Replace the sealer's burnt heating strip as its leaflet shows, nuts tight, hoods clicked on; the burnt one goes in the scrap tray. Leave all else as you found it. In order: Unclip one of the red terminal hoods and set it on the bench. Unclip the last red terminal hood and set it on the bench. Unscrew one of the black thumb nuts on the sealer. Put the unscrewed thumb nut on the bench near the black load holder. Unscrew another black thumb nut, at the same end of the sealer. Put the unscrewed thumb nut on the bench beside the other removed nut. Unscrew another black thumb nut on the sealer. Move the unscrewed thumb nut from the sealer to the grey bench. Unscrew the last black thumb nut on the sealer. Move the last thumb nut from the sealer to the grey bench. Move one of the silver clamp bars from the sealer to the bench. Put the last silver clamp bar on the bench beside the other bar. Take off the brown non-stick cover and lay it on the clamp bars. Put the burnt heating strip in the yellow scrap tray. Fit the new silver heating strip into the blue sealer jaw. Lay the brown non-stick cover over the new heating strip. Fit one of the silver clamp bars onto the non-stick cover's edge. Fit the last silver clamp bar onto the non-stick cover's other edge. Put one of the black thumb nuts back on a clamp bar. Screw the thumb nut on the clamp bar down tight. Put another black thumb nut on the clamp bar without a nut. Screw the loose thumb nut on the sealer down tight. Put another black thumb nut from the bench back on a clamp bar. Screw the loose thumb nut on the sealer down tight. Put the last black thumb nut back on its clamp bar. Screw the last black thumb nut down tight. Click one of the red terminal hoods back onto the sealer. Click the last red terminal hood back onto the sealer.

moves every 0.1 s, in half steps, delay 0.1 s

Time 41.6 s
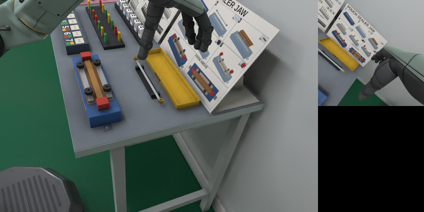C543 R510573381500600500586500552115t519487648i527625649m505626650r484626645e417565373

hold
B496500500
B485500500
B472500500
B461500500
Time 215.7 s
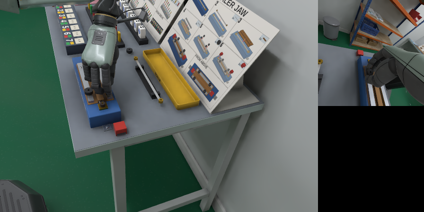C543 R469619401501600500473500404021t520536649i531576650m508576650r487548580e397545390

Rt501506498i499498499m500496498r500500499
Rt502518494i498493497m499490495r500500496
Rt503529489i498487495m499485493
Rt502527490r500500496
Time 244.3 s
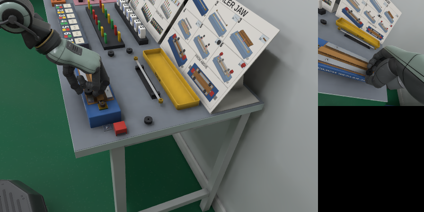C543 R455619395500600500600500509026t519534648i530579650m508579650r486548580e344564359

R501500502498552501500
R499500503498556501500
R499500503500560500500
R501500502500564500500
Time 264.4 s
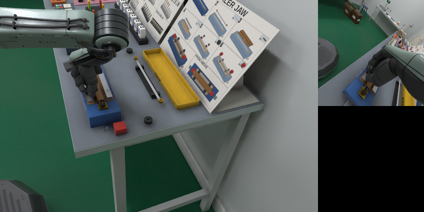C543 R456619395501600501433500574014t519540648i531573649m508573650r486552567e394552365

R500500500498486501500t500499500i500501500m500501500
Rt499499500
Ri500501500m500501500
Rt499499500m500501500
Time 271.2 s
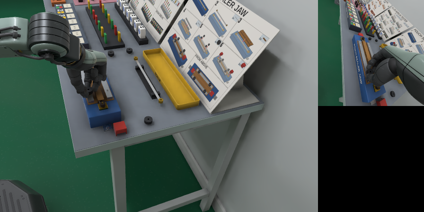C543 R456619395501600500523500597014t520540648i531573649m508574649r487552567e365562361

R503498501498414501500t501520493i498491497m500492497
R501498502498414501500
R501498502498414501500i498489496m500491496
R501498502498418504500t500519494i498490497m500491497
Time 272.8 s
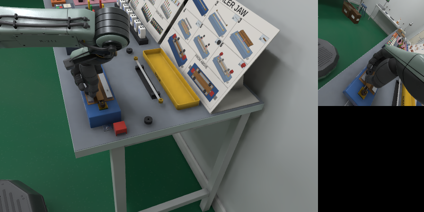C543 R456619395500600499446501584022t520536647i531577649m508578649r487552568e394552365

R497500499502588499500t500498501r500498509
R497500499502588499500r500499506
R497500499502584499500r500500504
R498500501502582499500
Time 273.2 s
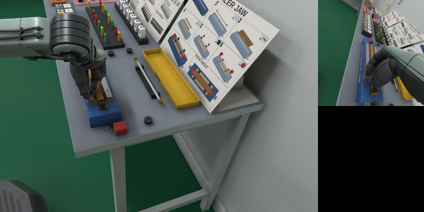C543 R456618395499600500510500600025t520534648i531578650m508579650r487549578e375559361

R498502501499578498500r500500502
R498500501499572498500
R498500501501566497500
R498500501501562497500
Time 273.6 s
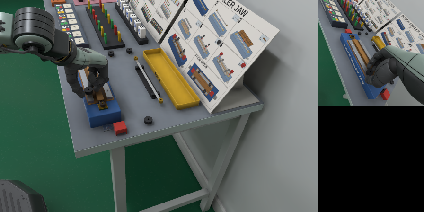C543 R456618395499600500563501578026t520534649i531578650m508579650r487548580e357563361

R498500501499558498500
R498500501499554498500
R498502501499550498500
R501500502499548498500
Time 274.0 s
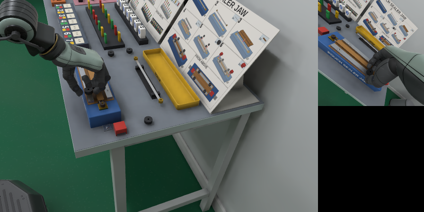C543 R455619395499600500590501544026t520534649i531578650m508579650r487549580e347564360

R501500502499546498500
R501500502499546498500
R499500503500546500500
R499500503500548500500
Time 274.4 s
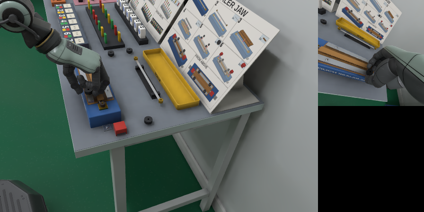C543 R455619395500600500600500509026t520534649i531578650m508579650r487549580e345564359

R501500502500552500500
R501500502500554500500
R500500500498558501500
R501500502498564501500
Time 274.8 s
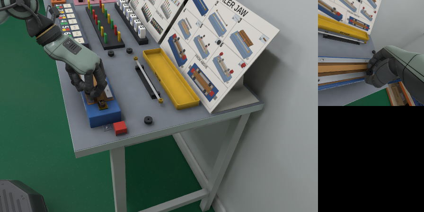C543 R455619395500600500595500468026t520534649i531578650m508579650r487549580e348564360

R501500502500568500500
R501500502500572500500
R501502502499576503500
R501500502499580503500
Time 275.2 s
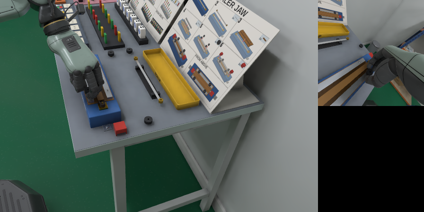C543 R455619396501600501565500424026t520534649i531578650m508579650r487549580e358563367

R503500501499584503500t500503500i500497500m500497500
R503500501499584503500t500505500i500495500m500495500
R501498502499566503500
R500500500501532504500i499499500m500499500
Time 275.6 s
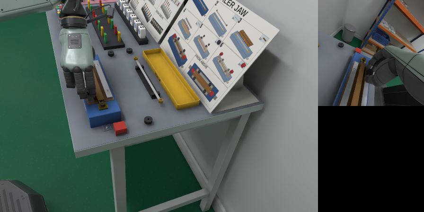C543 R456619396502600500508500400019t520537649i531575650m508576650r487549580e374558378

Rt501511496i499495498m500494497r500500497
Rt502521492i498491496m499490495r500500496
Rt501516495i499493498m500493497
R500498500500484500500t502521493i498490497m499491497r500500496
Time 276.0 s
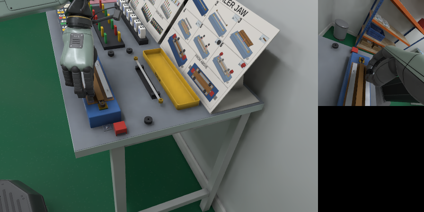C543 R456619396500600500500500400014t520540647i531573649m508574649r487549577e379556381

R497498499500450500500t503528489i498486496m499487495
R497500499500426500500t502522492i498489496m500490496r500500497
R497498499500418500500t501518494i499491497m500492497r500501497
R497498499502418499500t501519493r500501497
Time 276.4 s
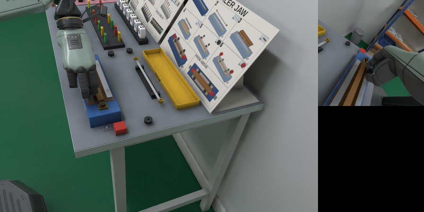C543 R456619396499600500540500408013t520541648i531573649m508573649r487549573e370559376

R499500498502420499500m500492496r500501497
R499500498502424499500t501518494r500501497
R499500498502428499500t500516494i498492497m500494497r500501497
R499500498501432497500r500501498
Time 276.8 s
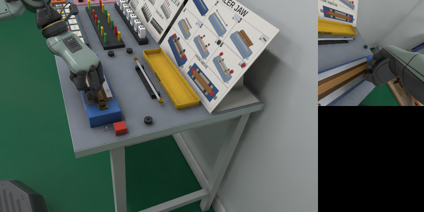C543 R455619396499600500585501447014t520541648i531573649m508574649r487550569e355563365

R499498498501438497500t500515495r500501499
R499498498502444499500t500519494i498491497m500492497
R499498498502446499500t501522492i498488496m500490496
R499498498502450499500t501523492
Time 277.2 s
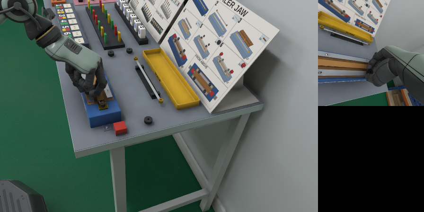C543 R455619396500600499600500491014t520541648i530573649m508574649r487551568e347564360

R501500497502452499500i498487496m500488496
R502500499502452499500
R502498499500454500500t500521492i498488496m500489496
R502500499501454502500t500519493i499489496m500491496
